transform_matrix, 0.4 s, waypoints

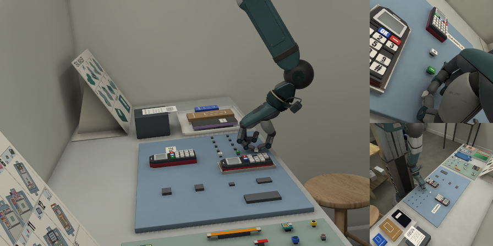R 377 -47 816, 3 -4 -100, 99 -14 4, 1, tips 18 33 106, 19 54 108, 7 44 71. Camera 462 1191 1249, 8 -96 -26, -99 -5 -9
matrix: 0.140 0.990 0.032 0.377 0.989 -0.138 -0.045 -0.047 -0.040 0.038 -0.998 0.816; gripper: 0.001; thumb: 0.018 0.033 0.106; index: 0.019 0.054 0.108; middle: 0.007 0.044 0.071

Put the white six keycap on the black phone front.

matrix: 0.056 0.998 0.023 0.381 0.998 -0.056 -0.031 -0.017 -0.029 0.025 -0.999 0.848; gripper: 0.000; thumb: 0.018 0.037 0.104; index: 0.020 0.048 0.105; middle: 0.007 0.044 0.067
